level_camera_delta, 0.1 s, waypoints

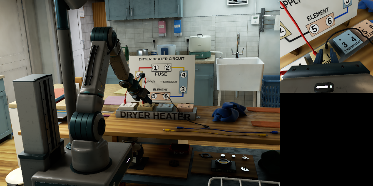R 24 467 1622, 49 70 52, 73 0 -69, 23. Base. Camera 556, -1 25 97, 100 5 0

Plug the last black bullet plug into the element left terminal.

R486476466488501512500 B500500500
